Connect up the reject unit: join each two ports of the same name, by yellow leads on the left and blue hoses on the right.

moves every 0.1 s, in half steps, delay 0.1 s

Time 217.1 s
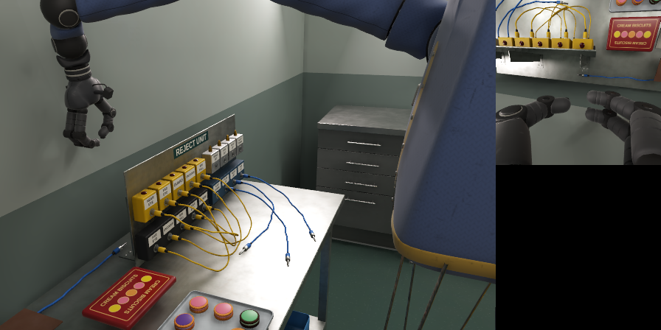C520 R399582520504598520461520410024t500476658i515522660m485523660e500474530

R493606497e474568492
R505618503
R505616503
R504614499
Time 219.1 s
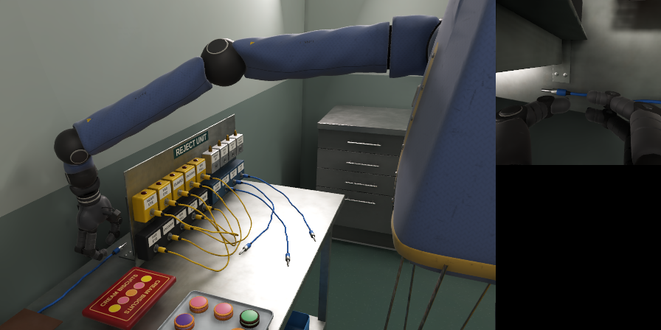C520 R395662518503598521461520410024t500476658i515522660m485523660e489531523

hold
R504498497
hold
hold
hold
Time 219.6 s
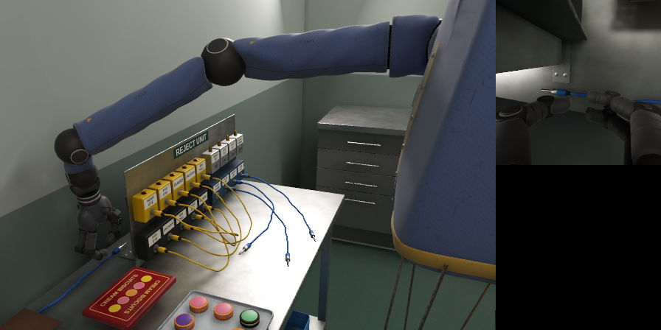C520 R395662518503598521461520410024t500476658i515522660m485523660e489531523

R500518498
R496536499
R497542496
R499532496502502500500
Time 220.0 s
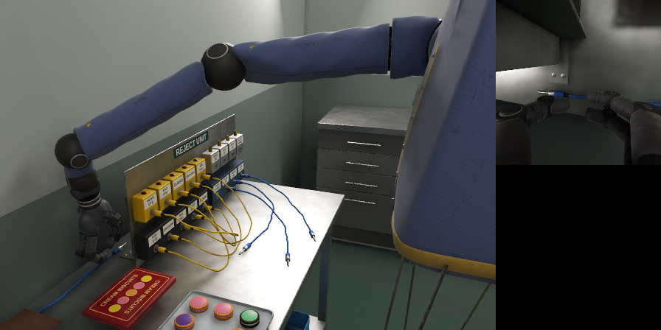C520 R395666518503598521461520410024t500476658i515522660m485523660e489535520

R505520495502514502500
R511508492503528504500
R514500488503542504500
R518500483502552502500
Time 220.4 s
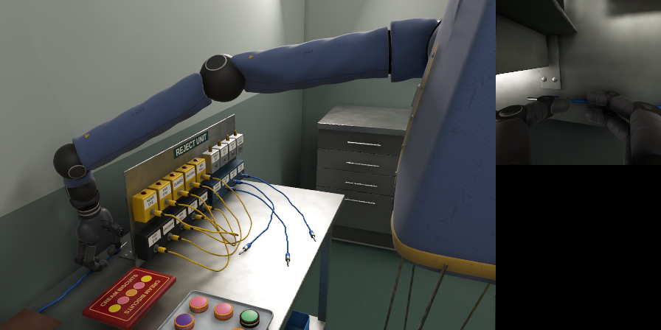C520 R395671518504598521452521415023t500476658i515522660m485523660e489540517

R513500478502546502500i500502501
R508500474502532502500
R502498471500516500500
R499498468500508498500i500504502
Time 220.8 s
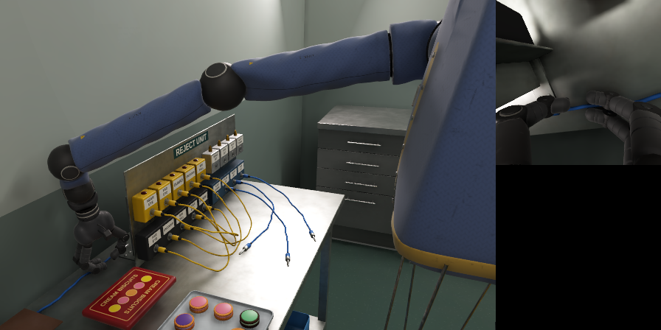C520 R397672514509598520427520434023t500476658i515520659m485522660e489545512

R499498466500504498500
R499498466500504498500
R499500468498502498500i500504502
R503498467497496496500e502522431
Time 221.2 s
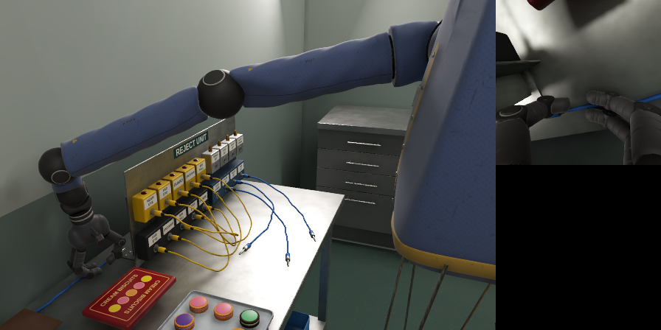C520 R396672508512598518425520438023t500476658i515521659m485522660e488549502

R511498476497482494500e500496470
R517496481495468495500i500504502e495482509
R515486492495472497500i500504502e497480519
R510472497496484499500e497478519
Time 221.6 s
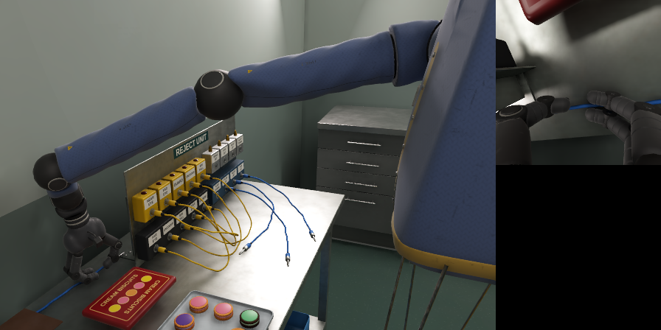C520 R396671502513598517433521429024t500476658i515523660m485522660e487546499

R508458499493508505500i500499500e500466555
R509450503487530510500i500497499e510460594
R507454507486546514500
R509468509488556514500
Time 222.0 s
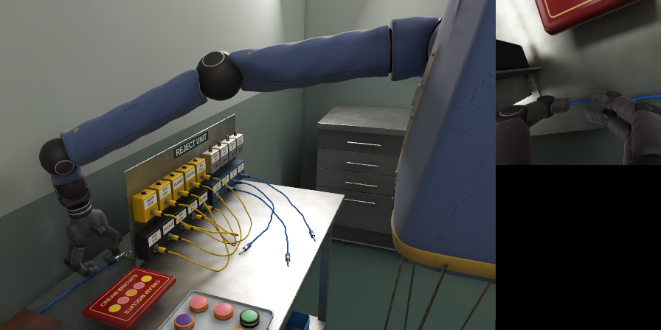C520 R397664502510599511430515430025t500476658i515524661m485522660e488536514

R506482513492562511500
R506496513497564507500
R504502512499564504500
R504502512501564504500e506514511
